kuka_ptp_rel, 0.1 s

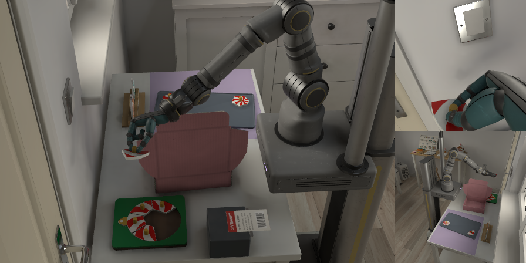R joints -21 9 -3 121 -30 -17 96, 540 218 308, 32 79 -52, 93 -37 0, 2, tips 13 29 105, 14 50 106, 5 38 52. Torso joints 576. Base. Camera 439 1242 1200, -4 -77 -64, -100 6 -1

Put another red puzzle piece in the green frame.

PTP_REL {A1 -3.52, A2 2.50, A3 -1.92, A4 0.16, A5 6.09, A6 -0.37, A7 -5.69}
GRIP(0.0)
